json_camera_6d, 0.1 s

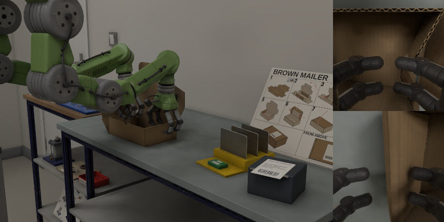R -10 71 1492, -5 93 35, -65 -30 70, 46, tips 19 -30 131, 18 32 131, -18 32 131, -18 -30 130. L -137 32 1615, 14 99 9, -63 2 77, 12, tips 18 15 131, 18 -14 130, -18 -14 130, -18 14 131. Base. Camera 462, -1 -97 -23
{"right": {"position": [-0.010, 0.071, 1.492], "rotation": [-0.761, 0.192, -0.619, -0.646, -0.300, 0.701], "gripper": 0.046, "thumb": [0.019, -0.030, 0.131], "index": [0.018, 0.032, 0.131], "middle": [-0.018, 0.032, 0.131], "ring": [-0.018, -0.030, 0.130]}, "left": {"position": [-0.137, 0.032, 1.615], "rotation": [-0.760, 0.167, -0.628, -0.633, 0.023, 0.774], "gripper": 0.012, "thumb": [0.018, 0.015, 0.131], "index": [0.018, -0.014, 0.130], "middle": [-0.018, -0.014, 0.130], "ring": [-0.018, 0.014, 0.131]}, "base": [0.000, 0.000, 0.000]}

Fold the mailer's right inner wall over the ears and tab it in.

{"right": {"position": [-0.007, 0.079, 1.493], "rotation": [-0.755, 0.270, -0.598, -0.654, -0.237, 0.718], "gripper": 0.043, "thumb": [0.019, -0.029, 0.131], "index": [0.018, 0.030, 0.132], "middle": [-0.018, 0.030, 0.131], "ring": [-0.018, -0.029, 0.130]}, "left": {"position": [-0.138, 0.042, 1.617], "rotation": [-0.760, 0.157, -0.631, -0.634, 0.035, 0.772], "gripper": 0.015, "thumb": [0.018, 0.017, 0.133], "index": [0.018, -0.014, 0.130], "middle": [-0.018, -0.014, 0.130], "ring": [-0.018, 0.020, 0.134]}, "base": [0.000, 0.000, -0.001]}
